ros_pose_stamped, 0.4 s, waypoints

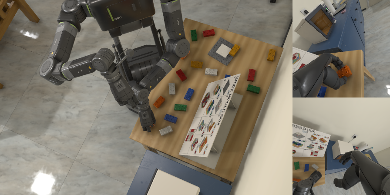R 511 -83 447, 0 0 -100, 97 26 0, 54, tips 15 12 124, 23 81 125, 6 81 125, -10 40 66, -22 39 59. L 515 -79 21, 0 0 -100, -100 9 0, 26, tips 15 -26 124, 24 -66 125, 6 -66 125, -10 -40 63, -21 -39 57. Base. Camera 1061 42 1801, -36 -4 -93, 27 95 -15
right_pose: {position: {x: 0.5107, y: -0.0832, z: 0.4470}, orientation: {x: 0.609, y: 0.793, z: -0.001, w: 0.001}}
right_gripper: {position: 0.0544}
right_thumb: {thumb_x: 0.0148, thumb_y: 0.0120, thumb_z: 0.1243}
right_index: {index_x: 0.0235, index_y: 0.0813, index_z: 0.1251}
right_middle: {middle_x: 0.0058, middle_y: 0.0813, middle_z: 0.1253}
right_ring: {ring_x: -0.0098, ring_y: 0.0402, ring_z: 0.0660}
right_little: {little_x: -0.0216, little_y: 0.0394, little_z: 0.0594}
left_pose: {position: {x: 0.5147, y: -0.0792, z: 0.0206}, orientation: {x: 0.676, y: -0.737, z: 0.001, w: 0.003}}
left_gripper: {position: 0.0255}
left_thumb: {thumb_x: 0.0149, thumb_y: -0.0258, thumb_z: 0.1238}
left_index: {index_x: 0.0237, index_y: -0.0662, index_z: 0.1250}
left_middle: {middle_x: 0.0058, middle_y: -0.0665, middle_z: 0.1247}
left_ring: {ring_x: -0.0097, ring_y: -0.0398, ring_z: 0.0631}
left_little: {little_x: -0.0212, little_y: -0.0389, little_z: 0.0571}
base: {forward: 0.0000, left: 0.0000, turn_left: 0.000}

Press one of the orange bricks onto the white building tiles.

right_pose: {position: {x: 0.5109, y: -0.0831, z: 0.4471}, orientation: {x: 0.609, y: 0.793, z: -0.001, w: 0.001}}
right_gripper: {position: 0.0541}
right_thumb: {thumb_x: 0.0153, thumb_y: 0.0118, thumb_z: 0.1242}
right_index: {index_x: 0.0235, index_y: 0.0815, index_z: 0.1251}
right_middle: {middle_x: 0.0061, middle_y: 0.0810, middle_z: 0.1250}
right_ring: {ring_x: -0.0099, ring_y: 0.0402, ring_z: 0.0658}
right_little: {little_x: -0.0217, little_y: 0.0395, little_z: 0.0593}
left_pose: {position: {x: 0.5140, y: -0.0777, z: 0.0356}, orientation: {x: 0.677, y: -0.736, z: 0.000, w: 0.003}}
left_gripper: {position: 0.0104}
left_thumb: {thumb_x: 0.0189, thumb_y: -0.0606, thumb_z: 0.1098}
left_index: {index_x: 0.0212, index_y: -0.0478, index_z: 0.1190}
left_middle: {middle_x: 0.0058, middle_y: -0.0494, middle_z: 0.1177}
left_ring: {ring_x: -0.0097, ring_y: -0.0398, ring_z: 0.0592}
left_little: {little_x: -0.0204, little_y: -0.0399, little_z: 0.0541}
base: {forward: 0.0001, left: -0.0001, turn_left: 0.000}
